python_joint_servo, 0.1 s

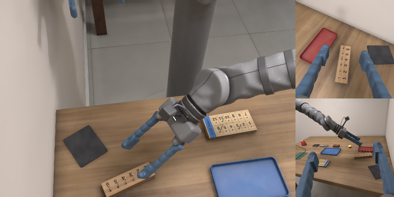R joints 29 31 -36 126 -100 55 -51, 398 69 294, 2 100 -7, 100 -2 2, 124. L joints 16 101 -45 129 27 -34 -92, 493 453 143, 78 -3 -63, -5 -100 -1, 70. Camera 638 745 818, -30 -51 -80, -87 50 1
right.servo_j([0.506, 0.533, -0.626, 2.203, -1.752, 0.966, -0.895])
right.gripper.move(0.124)
left.servo_j([0.275, 1.759, -0.787, 2.248, 0.474, -0.596, -1.598])
left.gripper.move(0.070)

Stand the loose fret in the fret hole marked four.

right.servo_j([0.507, 0.532, -0.626, 2.203, -1.754, 0.965, -0.894])
left.servo_j([0.288, 1.829, -0.796, 2.287, 0.495, -0.570, -1.573])
